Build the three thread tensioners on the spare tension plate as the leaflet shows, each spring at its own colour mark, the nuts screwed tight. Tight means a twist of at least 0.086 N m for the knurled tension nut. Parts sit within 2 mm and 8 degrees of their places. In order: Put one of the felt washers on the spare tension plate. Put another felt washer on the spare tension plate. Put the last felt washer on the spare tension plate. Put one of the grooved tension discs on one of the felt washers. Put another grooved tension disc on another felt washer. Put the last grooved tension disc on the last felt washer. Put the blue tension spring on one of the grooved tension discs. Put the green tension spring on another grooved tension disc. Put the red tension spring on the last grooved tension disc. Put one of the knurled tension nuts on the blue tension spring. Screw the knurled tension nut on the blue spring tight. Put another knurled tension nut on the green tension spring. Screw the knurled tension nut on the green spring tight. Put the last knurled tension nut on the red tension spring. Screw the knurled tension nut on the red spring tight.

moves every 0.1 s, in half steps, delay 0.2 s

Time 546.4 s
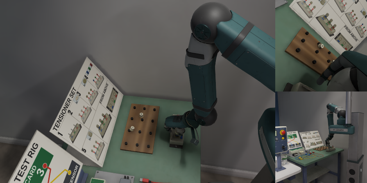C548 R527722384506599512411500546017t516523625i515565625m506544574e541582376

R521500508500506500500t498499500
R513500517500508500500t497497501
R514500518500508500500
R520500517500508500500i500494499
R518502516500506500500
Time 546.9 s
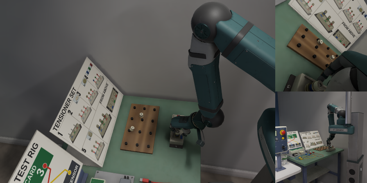C548 R533722384506599512413500550013t516529624i515570626m506544574e542583378

R488502523i500493499
R457500527500498500500
R459498512500494500500i500501500
R479498492500494500500
R490498482500494500500
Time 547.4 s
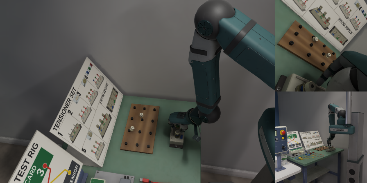C548 R530722389507599511414500552011t515528625i515563625m506544574e544583380

R488500481500494500500t504503500
R483500482500494500500t506504499
R484500483500494500500t508507499
R511498479t510510499
R539498475500502500500t509512498
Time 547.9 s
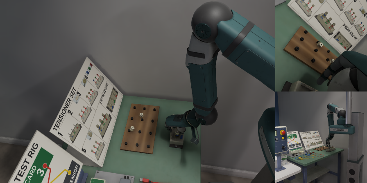C548 R527722385507599512411500547019t510520625i515565625m506544574e542582377

R538500488500506500500t502505499
R521500508500506500500t498499500
R513502517500506500500t496497501
R515502521500508500500i499497500
R522502521500508500500
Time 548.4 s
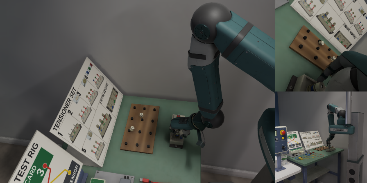C548 R532722382507599512412500548011t517530624i516569626m506544574e542583377

R524500518500508500500i499493499
Ri500493499
Ri500497500
R502500501i500501500
hold
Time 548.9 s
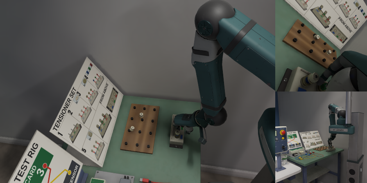C548 R536722386507599512415500553011t515527625i515564625m506544574e545583381

R502500501
hold
R486500508
R460500520500496500500
R453500518500494500500
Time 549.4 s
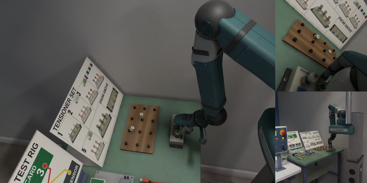C548 R536722386507599512415500553012t515527625i515565625m506544574e545583381

R469500500500494500500
R486498484500494500500
R491498480500494500500
R486500482500494500500t504504499
R479500485500494500500t506505499
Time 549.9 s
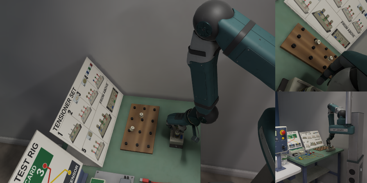C548 R529722387507599512413500549015t511525625i515565625m506544574e543582378

R494500482t508508499
R525498475t510511499
R539500482500504500500t505510498
R528500501500506500500t500501500
R515500514500506500500t497498501
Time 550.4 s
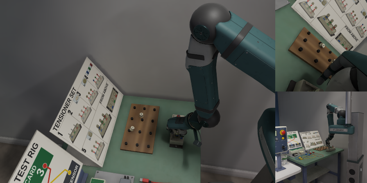C548 R530722382507599512411500546010t518529624i515565625m506544574e541583376

R512500519500508500500t497497501
R517500518500508500500
R523500516500508500500i500495499
R516500512506500499500i500495499
R500500504514484497500i500495499
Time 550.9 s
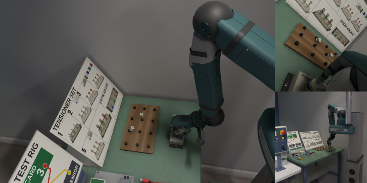C548 R534722385507599512414500551013t516528624i515569626m506544574e543583379

R488502500520472494500i500499500
R485502498523468493500i500501500
R486502496523468493500
R488502493523468493500i500501500
R489502491523468493500
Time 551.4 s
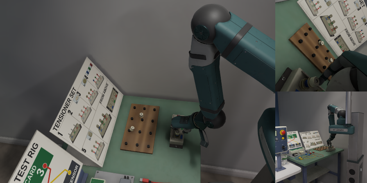C548 R533722387507596527406497535011t516528625i515565625m506544574e542585379

R492500490525470494500
R495502490525470494500
R497502489525472494500
R499502490519478495500
R501502494509488496500
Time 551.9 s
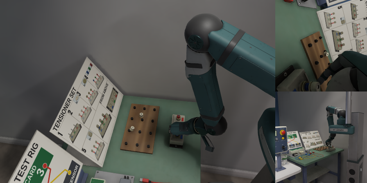C548 R531722385502587549400499507011t516528625i515565625m506544574e538590377

hold
R499500502500500500500
Rt499505500i500496500
hold
Rt500505500i500496500
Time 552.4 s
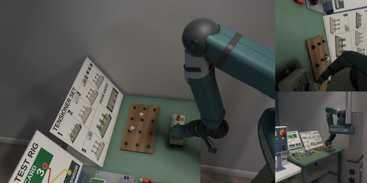C548 R531722385500583555400500499011t516528625i515565625m506544574e537593376

Rt500501500i500496500
Rt500502500i500499500
Rt501509497i501493497m500500499
Rt502516495i503486495m500500497
Rt502520492i503482493
R500498500494504501500t502519493m500500497
R499498502485514502500t502519493m500500497
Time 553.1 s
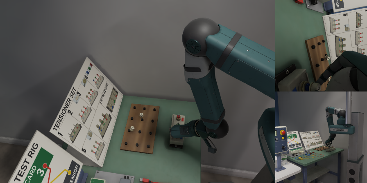C548 R531723385500584555400500499003t515534624i516560625m506544572e537593376

R498496503477522502500m500500497
R498496503476524501500m500500497
R498496503475524503500
R500496504476526504500m500500497
R499496506478528505500
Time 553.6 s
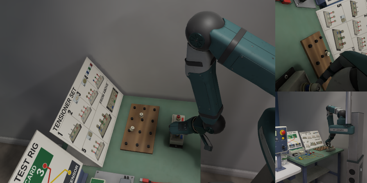C548 R531723385506591541401500514003t514534624i516560625m507544568e538588376

R500498504480528506500t505520493m500500497
R501498506481528507500
R501498506481528507500t507520493i503484494m500501498
R501498506481528507500
R501498506482528510500
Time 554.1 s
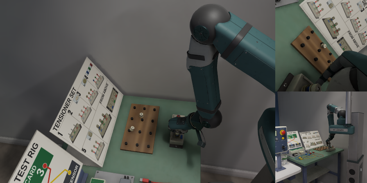C548 R531722385508598520408500538003t512534624i516560625m507544564e541584377

R502498504484530511500
R502498504484530511500
R502498504484530511500
R502498504485528512500t510520493m500500499
R503498502487528513500
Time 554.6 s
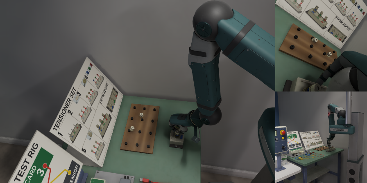C548 R531722385502600503421500561003t511534624i517559625m507545563e543583379

R503500502487528513500
R502500501486530515500
R502500501488530516500t512519493
R503500502489528517500
R503500502489528517500t514519493
